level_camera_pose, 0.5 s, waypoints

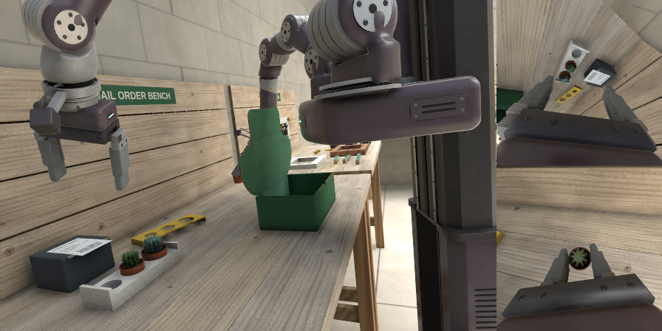R -75 206 1249, -66 75 6, 9 0 100, 40. L -260 55 494, -22 90 39, -97 -26 5, 94. Base. Camera 301, -2 15 99, 99 13 0
R481552562434575506509500600040 L435514373478590539403474505094 B500500500

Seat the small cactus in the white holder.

R467541515435575485478500598038
